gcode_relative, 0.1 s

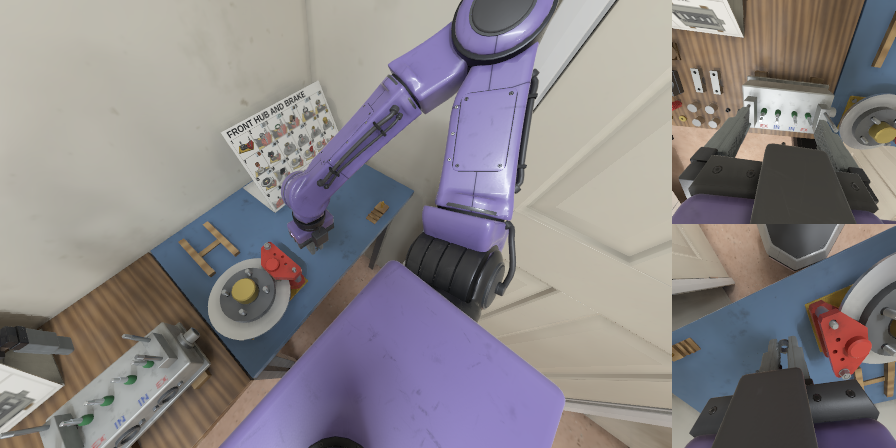R 335 -213 136, 0 -1 -100, 14 99 -1, 14. L 448 286 244, 0 0 -100, 0 -100 0, 94. Base. Head -46 56. Camera 99 -51 660, 39 -40 -83, -72 -70 0

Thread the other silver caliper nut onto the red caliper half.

T1 G91 G1 X0.2 Y16.1 Z1.2 A0.0 B-0.3 C8.3 S8.3
